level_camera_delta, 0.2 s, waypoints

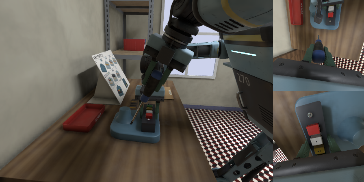R 59 308 617, 1 100 0, -100 1 10, 49. L 47 123 443, -36 91 22, 87 41 -29, 29. Base. Camera 364, 1 31 95, 100 -2 0

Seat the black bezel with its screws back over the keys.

R500500500500500500490 L499500500500500498471 B500500500
